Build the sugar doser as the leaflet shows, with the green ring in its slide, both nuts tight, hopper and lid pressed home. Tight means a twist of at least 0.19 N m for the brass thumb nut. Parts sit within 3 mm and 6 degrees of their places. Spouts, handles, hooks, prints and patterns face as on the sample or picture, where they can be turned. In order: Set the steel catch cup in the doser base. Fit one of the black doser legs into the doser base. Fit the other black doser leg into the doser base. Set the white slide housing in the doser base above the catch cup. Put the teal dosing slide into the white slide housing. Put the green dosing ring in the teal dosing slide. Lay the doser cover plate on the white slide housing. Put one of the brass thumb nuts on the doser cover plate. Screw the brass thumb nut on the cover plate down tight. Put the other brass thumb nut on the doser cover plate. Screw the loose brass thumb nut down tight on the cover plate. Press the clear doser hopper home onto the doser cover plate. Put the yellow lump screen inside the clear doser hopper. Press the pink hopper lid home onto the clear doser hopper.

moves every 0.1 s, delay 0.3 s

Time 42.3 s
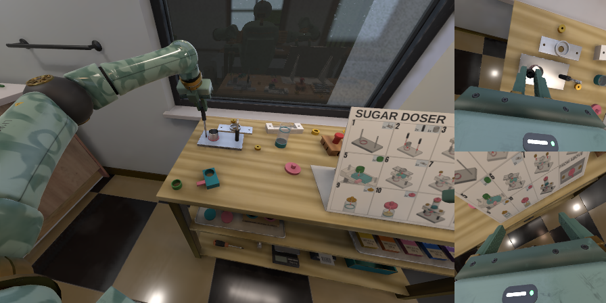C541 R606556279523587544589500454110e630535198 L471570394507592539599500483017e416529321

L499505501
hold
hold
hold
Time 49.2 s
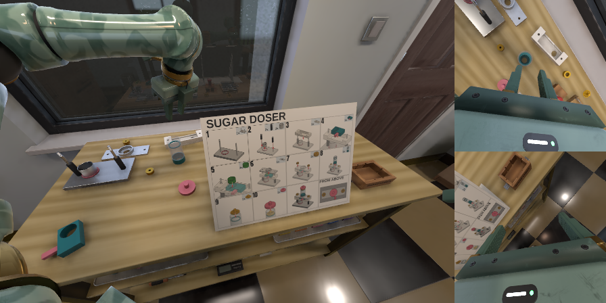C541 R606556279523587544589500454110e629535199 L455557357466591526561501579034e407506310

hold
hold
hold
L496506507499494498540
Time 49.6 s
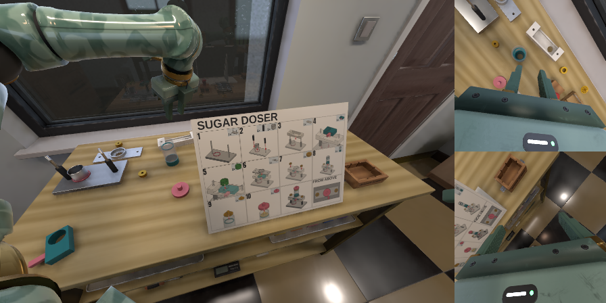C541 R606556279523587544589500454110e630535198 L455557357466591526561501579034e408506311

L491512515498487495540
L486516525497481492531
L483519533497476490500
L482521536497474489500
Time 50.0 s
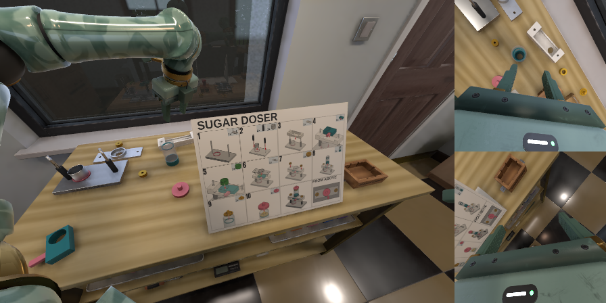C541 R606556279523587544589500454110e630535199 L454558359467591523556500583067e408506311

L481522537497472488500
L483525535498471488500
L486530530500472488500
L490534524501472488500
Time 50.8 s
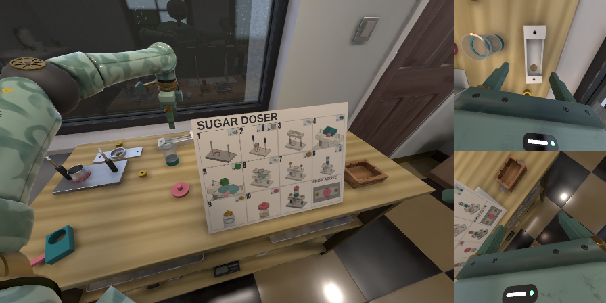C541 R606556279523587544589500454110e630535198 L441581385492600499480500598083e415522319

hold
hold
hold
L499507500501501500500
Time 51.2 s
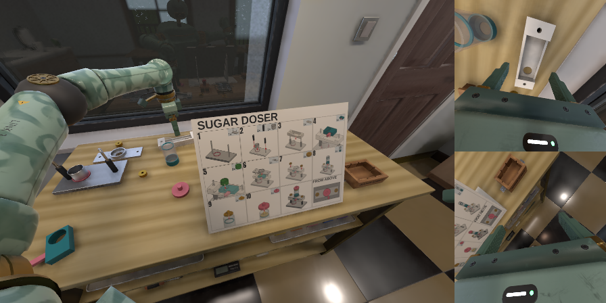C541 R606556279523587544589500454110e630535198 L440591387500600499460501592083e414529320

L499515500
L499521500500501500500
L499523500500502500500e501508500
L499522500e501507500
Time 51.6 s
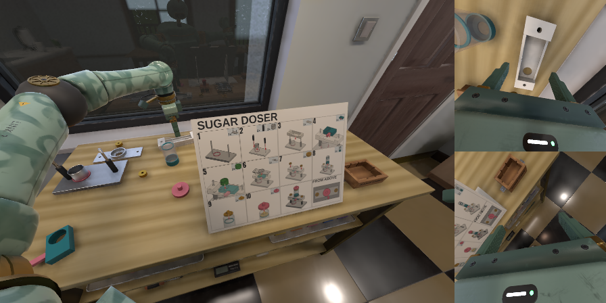C541 R606556279523587544589500454110e630535198 L440593387500600500461500592083e413529320

L499520499
L499518500
L500514500
L500508499
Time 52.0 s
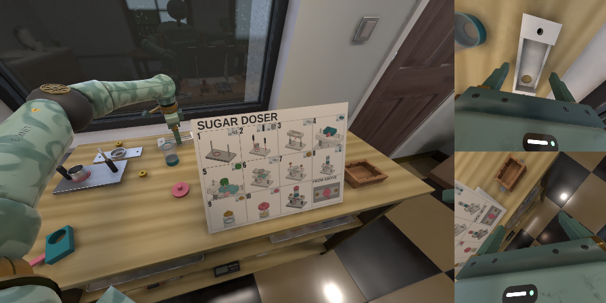C541 R606556279523587544589500454110e630535198 L440603387500600500463500593083e414533320

L500502499
hold
hold
L500499500500500500460
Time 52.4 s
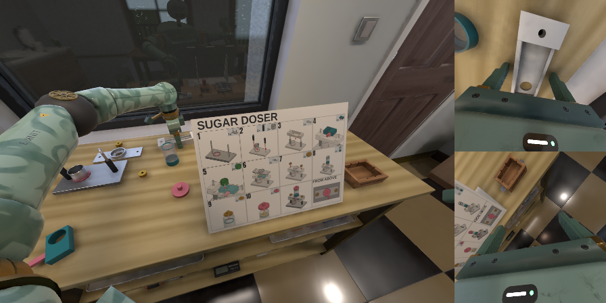C541 R606556279523587544589500454110e630535198 L440608387500600500463500593083e415536321

L500499500500500500460
L500500499500500500460
L499500499500500500490
L499500500500500500490
L499500500501500500490
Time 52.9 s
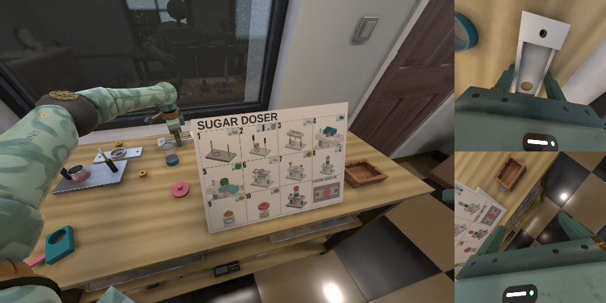C541 R606556279523587544589500454110e630535198 L440608387500600500463500593057e415536321

hold
hold
hold
L500500500500500500500
hold
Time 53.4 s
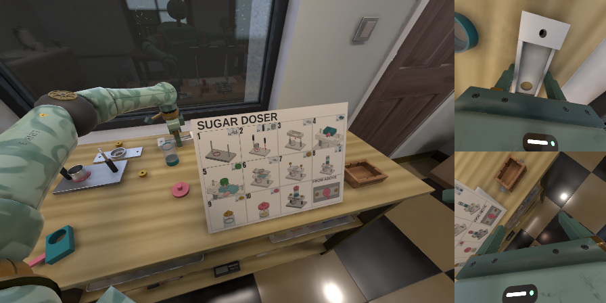C541 R606556279523587544589500454110e630535198 L440608387500600500463500593057e414536321

hold
L500489499
L500478499500501500500
L501469495500506500500
L502464491500512500500
L503461486500520500500e486481492
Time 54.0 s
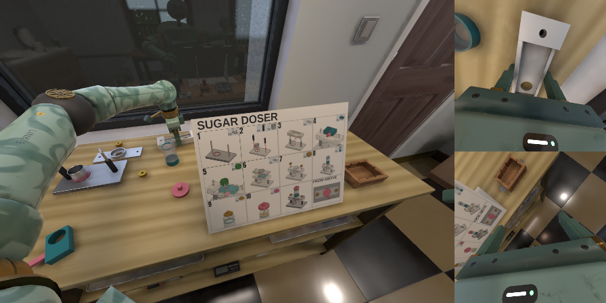C541 R606556279523587544589500454110e630535198 L440605387500600500463500593057e414535320

L503459482500526500500e484480490
L503458480500528500500e485481490
L504457479500529500500
L505459478500530501500
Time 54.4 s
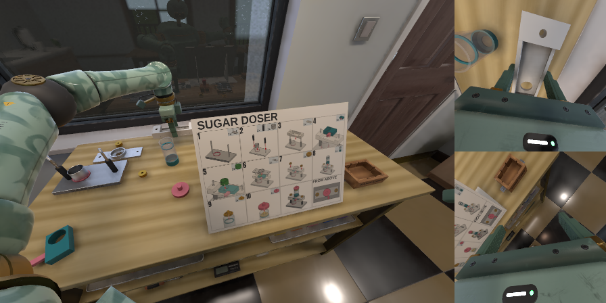C541 R606556279523587544589500454110e630535198 L441589383500600501485499599057e409528318

L505461477500530501500
L505465475500529500500
L505470472500529500500
L506476469500529500500
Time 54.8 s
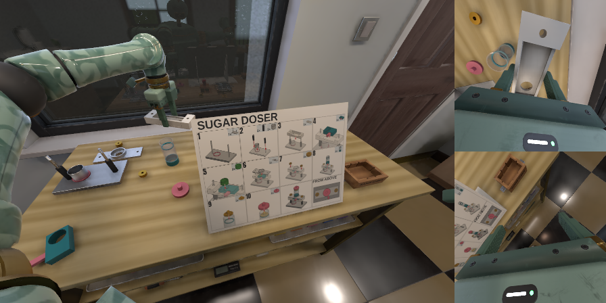C541 R606556279523587544589500454110e630535198 L443572374500600501529499596057e403521314

L507481466500530500500
L507487462500530501500
L508492460500529501500
L509496458499528500500
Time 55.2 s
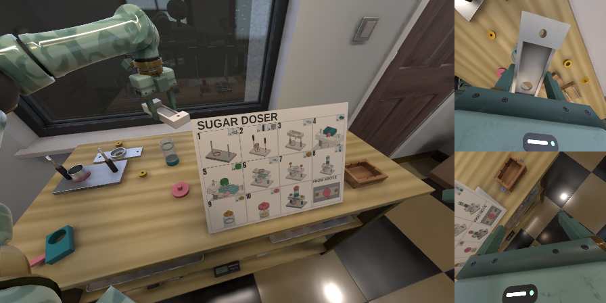C541 R606556279523587544589500454110e630535198 L445560362500600501567499574057e397518309

L508500459499526500500e488500490
L507501465499522500500
L505501473499517500500
L503501486499509500500
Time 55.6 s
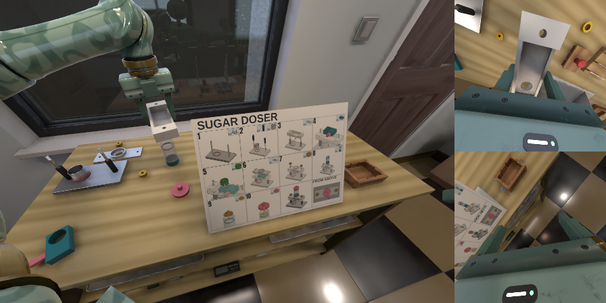C541 R606556279523587544589500454110e630535198 L449557345500600501592500539057e391518305

L501500495
hold
hold
B499501500
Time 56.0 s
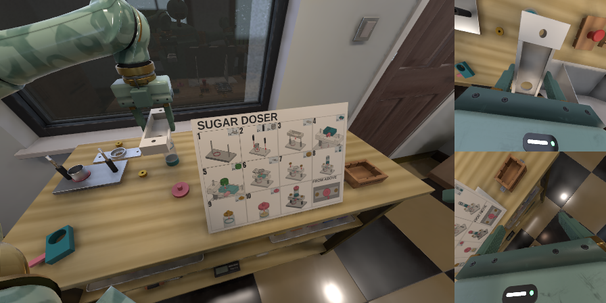C541 R606556279523587544589500454110e630535198 L451558336500600500598500520057e388519302

B498504501
B495509503
B493515504
B490520505
B488523506
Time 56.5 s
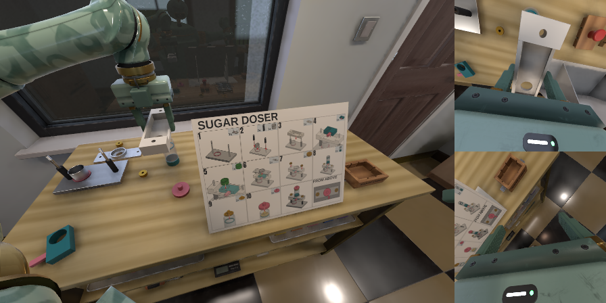C541 R606556279523587544589500454110e630535198 L451557336500600500598500520057e388519302

B485527507
B483532508
B481536510
B479539511
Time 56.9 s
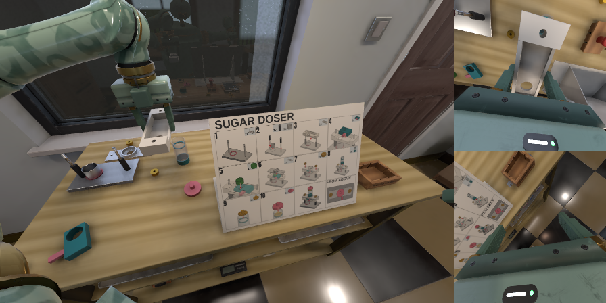C541 R606556279523587544589500454110e630535198 L451558336500600500598500520057e388519302

B478542511
B476545511
B475546512
B475547513
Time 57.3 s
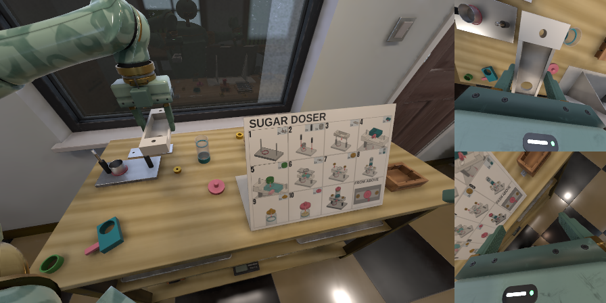C541 R606556279523587544589500454110e630535198 L451558336500600500598500520057e388519302

B474550514
B473550514
B473550513
B474549513
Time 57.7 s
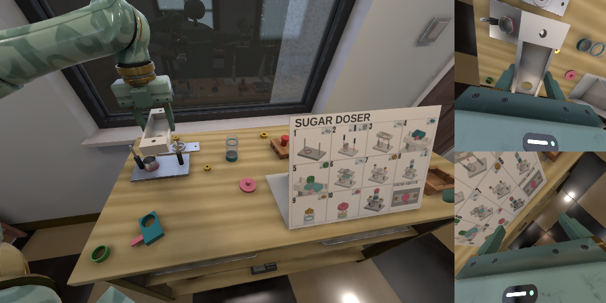C541 R606556279523587544589500454110e630535198 L451557336500600500598500520057e388519302

B474549513
B475547513
B476545512
B477543511
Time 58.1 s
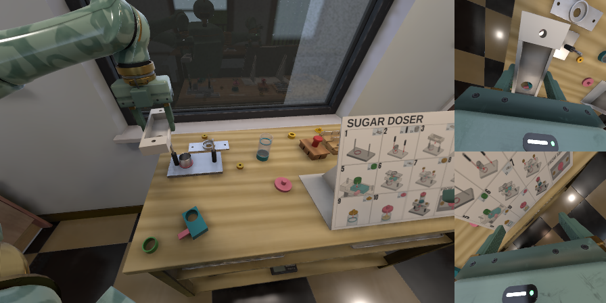C541 R606556279523587544589500454110e630535199 L451557336500600500598500520057e388519302

B478541511
B480538510
B482534509
B484531508
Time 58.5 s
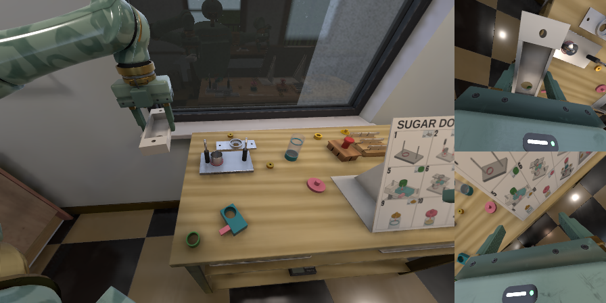C541 R606556279523587544589500454110e630535198 L451558336500600500598500520057e388519302

B486526507
B488522506
B491518505
B493513503
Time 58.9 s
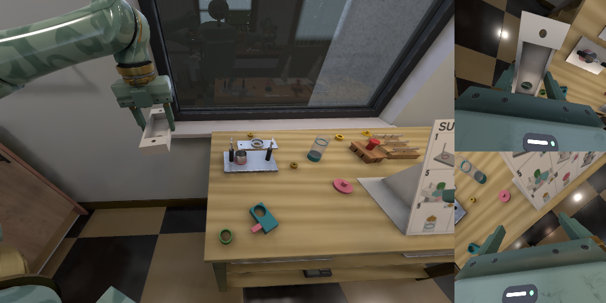C541 R606556279523587544589500454110e630535198 L451558336500600500598500520057e388519302

B496508502
hold
hold
hold
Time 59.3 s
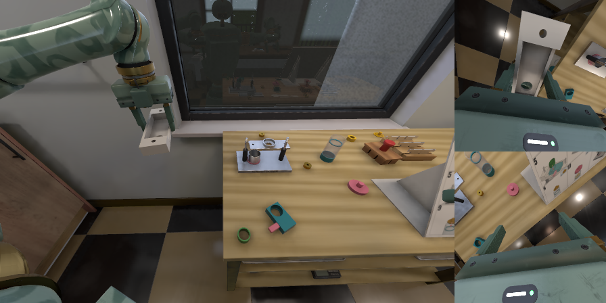C541 R606556279523587544589500454110e631535198 L451558336500600500598500520057e389519302

hold
hold
hold
hold
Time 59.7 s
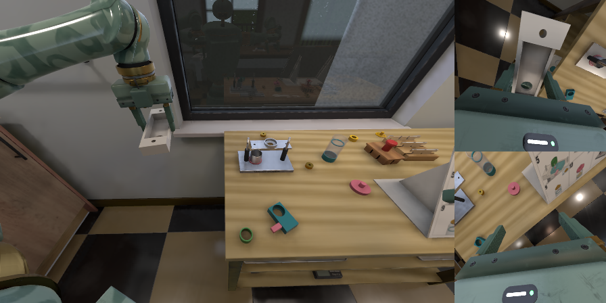C541 R606556279523587544589500454110e630535198 L451558336500600500598500520057e388519302

L510501499500506500500
L521503499500513500500
L532506500500519500500
L540508500500524500500
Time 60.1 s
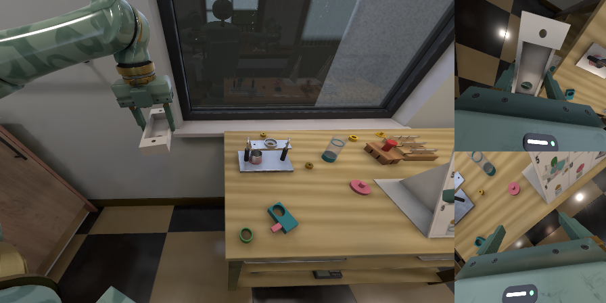C541 R606556279523587544589500454110e630535198 L451558336500600500598500519057e388519302

L544509500501528500500
L547509500501529500500
L548509500500529500500
L548508500500529500500
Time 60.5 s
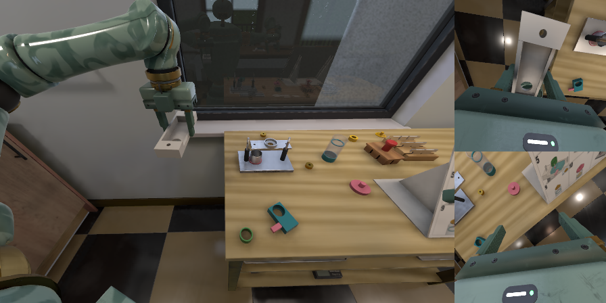C541 R606556279523587544589500454110e630535198 L466561336499600499599501487057e398518309

L548509499501530499500
L548509499501530499500
L548509500500529500500
L548509501500529500500
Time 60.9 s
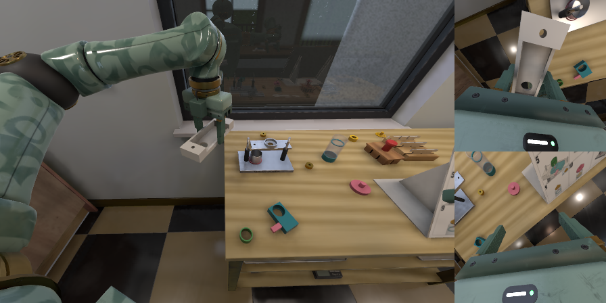C541 R606556279523587544589500454110e630535198 L487565336498600499584501446057e416520319

L548509500501530500500
L547509500501530499500
L546509500501529499500
L543509500501526499500
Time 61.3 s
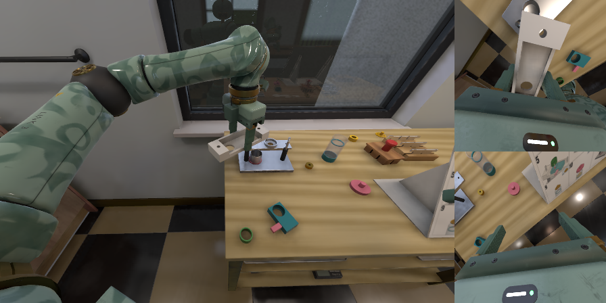C541 R606556279523587544589500454110e630535198 L508569337497600499552500415057e436525324

L536507500501522500500
L527505500501517500500
L514502500501509499500
hold
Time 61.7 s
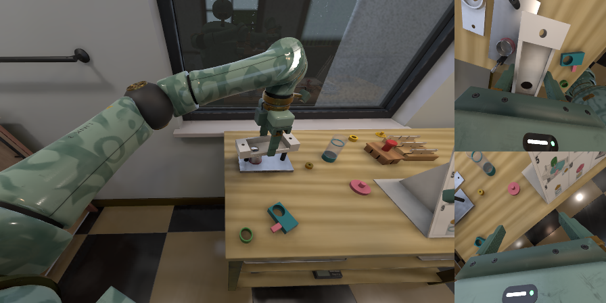C541 R606556279523587544589500454110e630535198 L528573337497600500513500401057e457532323

hold
hold
L500499508
L500499518500501501500
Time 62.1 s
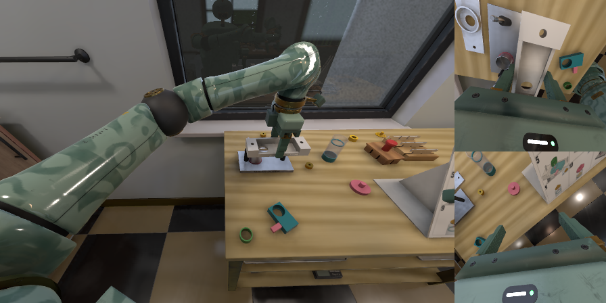C541 R606556279523587544589500454110e630535198 L533574337498600501502501400057e465535320

L500499524
L500499528501500501500
L500499529
L500499527502500500500
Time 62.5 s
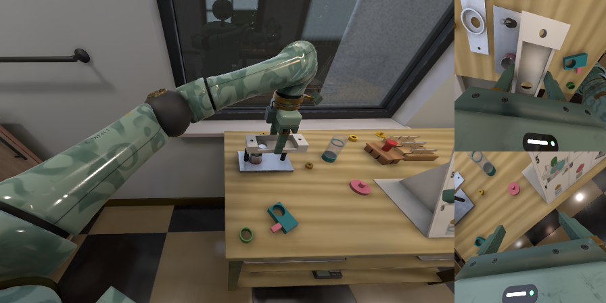C541 R606556279523587544589500454110e630535198 L533574342497600500501500400057e467535320

L500502519
L499505511
L499508505
L499508502
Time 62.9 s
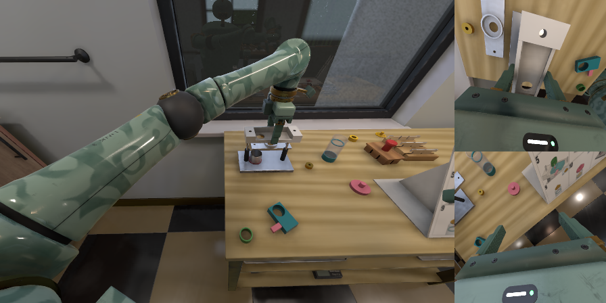C541 R606556279523587544589500454110e630535198 L533574354496600501501501400057e474534317

L500504500
L500501500
hold
hold
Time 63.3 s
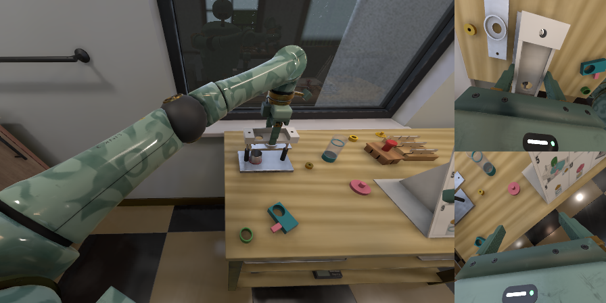C541 R606556279523587544589500454110e630535198 L533578356496600502501502400057e475536316

L500503499
L500508499
L500509500
L499508500
hold
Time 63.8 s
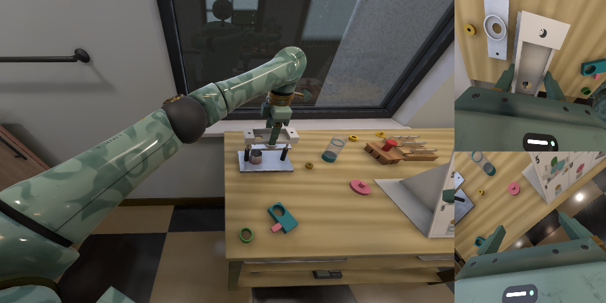C541 R606556279523587544589500454110e630535198 L533579356496600502501502400057e475536316

L500504500500500500500
hold
hold
L499507500
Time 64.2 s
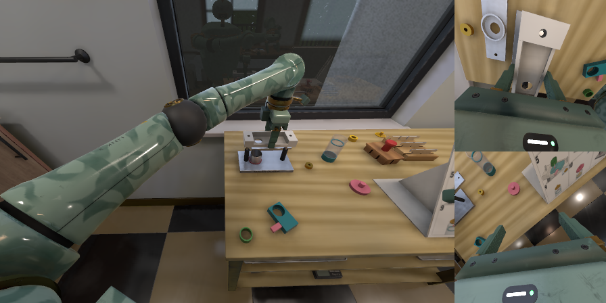C541 R606556279523587544589500454110e630535199 L533582356496600502501502400057e475538317

L499515500
L500518500
L499514500
L499508500
